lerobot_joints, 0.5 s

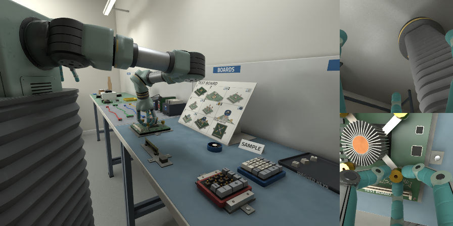R joints 71 68 -87 125 -149 92 31, 439 -346 53, 28 -8 -96, -96 -5 -28, 19, tips 0 -18 145, 15 9 145, -14 10 147. L joints 108 27 -87 106 -112 118 -50, 444 90 283, 0 0 -100, 0 -100 0, 142, tips 0 82 147, 71 -41 147, -71 -41 147. Torso joints 377. Base. Camera -410 -476 300, 97 2 -22, 1 -100 -1
{"right_j1.pos": 71.4, "right_j2.pos": 67.7, "right_j3.pos": -87.5, "right_j4.pos": 124.8, "right_j5.pos": -148.8, "right_j6.pos": 92.5, "right_j7.pos": 31.3, "right_grip.pos": 13, "right_thumb_x.pos": 0.0, "right_thumb_y.pos": -17.6, "right_thumb_z.pos": 144.9, "right_index_x.pos": 14.9, "right_index_y.pos": 9.1, "right_index_z.pos": 144.8, "right_middle_x.pos": -13.8, "right_middle_y.pos": 10.4, "right_middle_z.pos": 146.8, "left_j1.pos": 107.8, "left_j2.pos": 27.2, "left_j3.pos": -87.5, "left_j4.pos": 105.7, "left_j5.pos": -111.7, "left_j6.pos": 118.0, "left_j7.pos": -49.9, "left_grip.pos": 100, "left_thumb_x.pos": 0.0, "left_thumb_y.pos": 82.0, "left_thumb_z.pos": 146.6, "left_index_x.pos": 71.1, "left_index_y.pos": -41.1, "left_index_z.pos": 146.5, "left_middle_x.pos": -71.1, "left_middle_y.pos": -41.0, "left_middle_z.pos": 146.5, "t1.pos": 376.7, "forward.pos": 0.0, "left.pos": 0.0, "turn_left.pos": 0.0}

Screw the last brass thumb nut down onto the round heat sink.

{"right_j1.pos": 69.3, "right_j2.pos": 67.6, "right_j3.pos": -85.6, "right_j4.pos": 124.5, "right_j5.pos": -149.2, "right_j6.pos": 92.5, "right_j7.pos": 39.8, "right_grip.pos": 1, "right_thumb_x.pos": 0.0, "right_thumb_y.pos": -12.8, "right_thumb_z.pos": 143.3, "right_index_x.pos": 8.7, "right_index_y.pos": 5.0, "right_index_z.pos": 142.0, "right_middle_x.pos": -5.4, "right_middle_y.pos": 3.2, "right_middle_z.pos": 142.0, "left_j1.pos": 107.8, "left_j2.pos": 27.2, "left_j3.pos": -87.5, "left_j4.pos": 105.6, "left_j5.pos": -111.7, "left_j6.pos": 118.0, "left_j7.pos": -50.0, "left_grip.pos": 100, "left_thumb_x.pos": 0.0, "left_thumb_y.pos": 82.0, "left_thumb_z.pos": 146.6, "left_index_x.pos": 71.1, "left_index_y.pos": -41.1, "left_index_z.pos": 146.5, "left_middle_x.pos": -71.1, "left_middle_y.pos": -41.0, "left_middle_z.pos": 146.5, "t1.pos": 376.7, "forward.pos": 0.0, "left.pos": 0.0, "turn_left.pos": 0.0}
